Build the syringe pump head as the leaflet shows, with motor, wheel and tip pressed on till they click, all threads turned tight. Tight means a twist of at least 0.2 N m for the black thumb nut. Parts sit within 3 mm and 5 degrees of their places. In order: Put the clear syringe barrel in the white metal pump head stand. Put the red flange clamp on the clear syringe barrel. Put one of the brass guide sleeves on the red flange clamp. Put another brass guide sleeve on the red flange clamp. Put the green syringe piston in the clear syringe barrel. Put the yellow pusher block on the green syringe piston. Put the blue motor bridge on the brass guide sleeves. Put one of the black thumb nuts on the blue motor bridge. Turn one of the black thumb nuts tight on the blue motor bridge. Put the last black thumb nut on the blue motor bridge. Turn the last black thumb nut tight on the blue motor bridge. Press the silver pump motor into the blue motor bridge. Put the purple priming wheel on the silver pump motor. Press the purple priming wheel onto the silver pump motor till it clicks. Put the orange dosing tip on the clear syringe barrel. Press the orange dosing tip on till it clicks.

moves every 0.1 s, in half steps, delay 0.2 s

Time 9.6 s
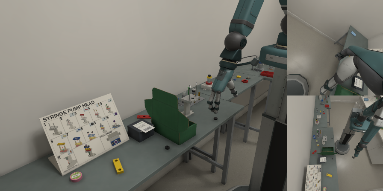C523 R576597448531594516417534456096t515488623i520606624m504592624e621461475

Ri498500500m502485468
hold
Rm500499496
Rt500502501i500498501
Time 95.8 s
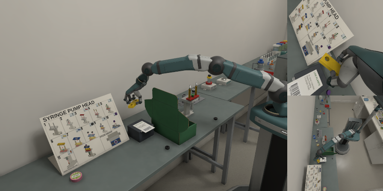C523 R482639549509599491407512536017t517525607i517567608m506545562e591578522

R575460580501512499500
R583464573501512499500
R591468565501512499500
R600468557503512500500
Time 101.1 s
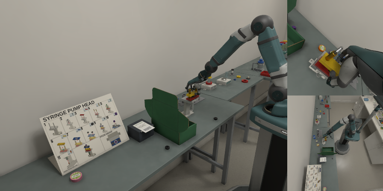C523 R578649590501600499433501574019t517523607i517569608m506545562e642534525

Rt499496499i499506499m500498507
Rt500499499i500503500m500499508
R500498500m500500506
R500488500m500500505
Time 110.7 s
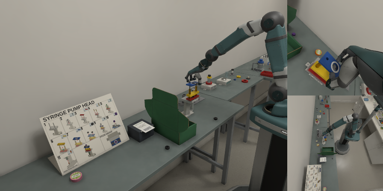C523 R578632590502600500431501573025t516519607i516574607m506544563e649530517

hold
hold
R500508500
R499518499
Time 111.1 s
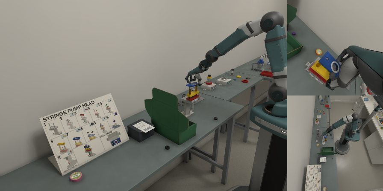C523 R578632590502600500431501573025t516519607i516574607m506544563e649530517

R499520499
R500516500
hold
R500504500
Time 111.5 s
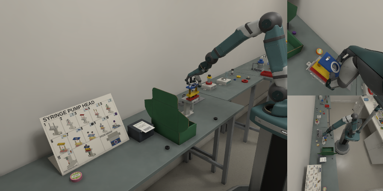C523 R578636590502600500431501573025t516519607i516574607m506544563e647531519

R500500500
hold
Rt500503499i500497499
Rt500501500i500499500
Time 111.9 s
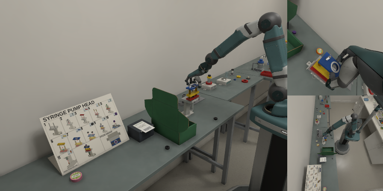C523 R578636590502600500431501573025t516519607i516574607m506544563e647531519

Rt500499500i500501500
Rt499497501i500503500
Rt499495504i499505502
Rt499494504i499505503m500499505
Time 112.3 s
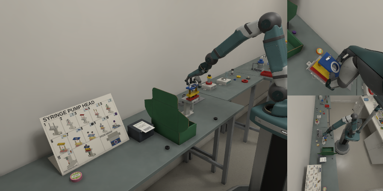C523 R578636590502600500431501573027t516518607i516576608m506544563e647531519

Rt499497502m500500506
Rt500499500m500500507
R500498500t500500499m500500506
R500486500m500499505
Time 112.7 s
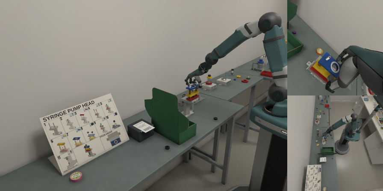C523 R578636590502600500431501573034t515513610i515581611m506544569e647531519

R500476500m500500503
R500480500
hold
hold
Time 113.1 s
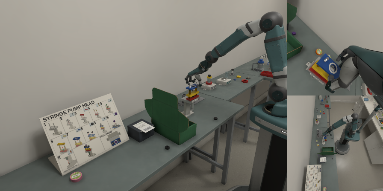C523 R578633590502600500431501573034t515513609i515581611m506544574e648530517

hold
hold
R500492500e500494500
R500480500e500480500
R500466500e500466500
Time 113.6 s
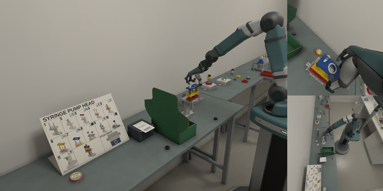C523 R578632590502600500431501573034t515513609i515581611m506544574e648530517

R500456500e501458499
R500446500e504456496
R500450500e503456497
R501456499e500456500
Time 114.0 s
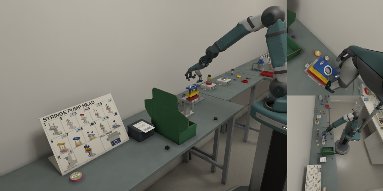C523 R578623590502600500431501573034t515513609i515581611m506544574e649522517

R500458500e500456500
R500456500e500456500
R500456500e500456500
R500458500e499456501
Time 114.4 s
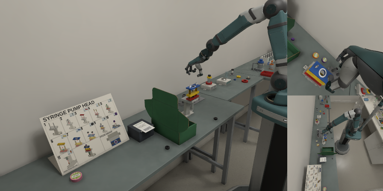C523 R578613590502600500431501573034t515513609i515581611m506544574e649512517

R500458500e499456501
R500458500e500456500
R500456500e500456500
R500458500e499458501
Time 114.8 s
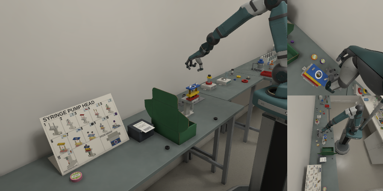C523 R578604590502600500431501573034t515513609i515581611m506544574e649503517

R500468500e496458504
R500482500e496470504
hold
R500498500
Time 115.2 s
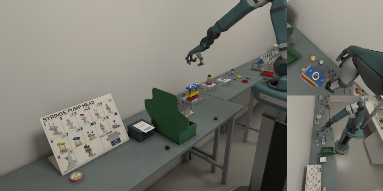C523 R578598590502600500431501573034t515513609i515581611m506544574e648495517

hold
hold
hold
R508516503504506507500t501505497i501495497
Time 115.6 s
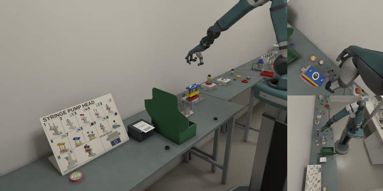C523 R578598590502600500431501573034t515513609i515581611m506544574e648495517

R517536506507512516500
R527552508509518522500t501505498i501496498
R531562509509522524500t500503499i500497499
R532570511509522527500
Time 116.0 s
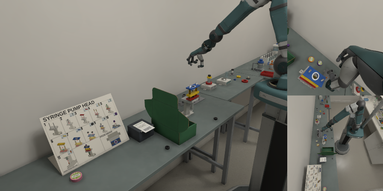C523 R580604591493600504438492578027t516518607i516576608m506544574e648495519

R534572510510522529500i500498500
R535574508510522529500i500498500
R538576508508524529500i500499500
R539580507508524529500
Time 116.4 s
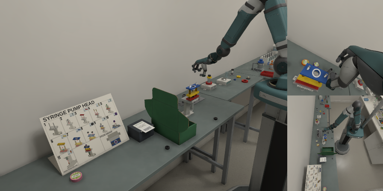C523 R586619593475596513454476586024t516520606i516573608m506544574e643500528

R541584503505524528500
R545592496502524528500
R547594492499524528500
R550596483495524527500
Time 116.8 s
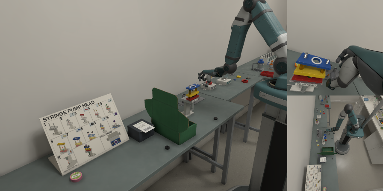C523 R594636594458588521476467591023t516520606i517573608m506544574e634513546

R552594476491524525500
R553590469487522521500
R555588465481522518500
R555586459477522516500
